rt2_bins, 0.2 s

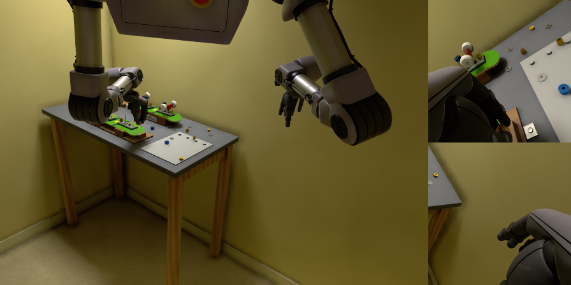R 306 -329 1006, 0 0 -100, 100 0 0, 96, tips 15 -12 123, 26 105 124, 5 106 125, -16 106 122, -40 102 103. L 424 244 881, -1 0 -100, -93 37 0, 5, tips 15 -38 124, 21 -57 125, 5 -58 125, -12 -43 56, -28 -39 51. Base. Camera -693 -130 1348, 90 4 -43, 9 -99 8

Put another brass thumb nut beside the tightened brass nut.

0 128 128 128 128 128 128 0 128 128 128 128 128 128 128 128 128 128 128 128 128 128 128 153 149 138 127 127 168 255 128 128 128 128 128 128 128 128 128 128 128 128 128 128 128 128 128 128
